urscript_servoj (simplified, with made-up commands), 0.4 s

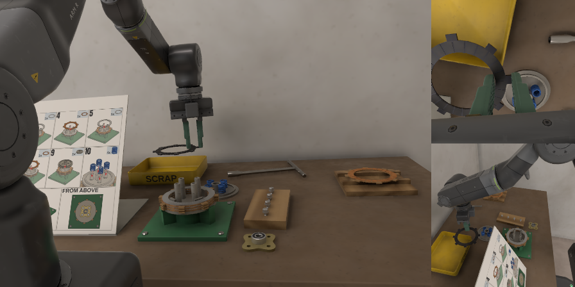R joints 2 57 61 0 62 -18, 685 -85 933, -1 0 -100, 28 -96 0, 21. Torso joints 512. Base. Camera -218 -307 1128, 96 17 -21, 16 -98 -8
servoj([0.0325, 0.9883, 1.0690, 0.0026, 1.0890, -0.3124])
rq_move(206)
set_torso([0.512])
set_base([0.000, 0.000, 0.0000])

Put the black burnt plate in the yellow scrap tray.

servoj([-0.0475, 1.1708, 0.7958, 0.0043, 1.1710, -0.3300])
rq_move(220)
set_base([0.000, 0.000, 0.0002])
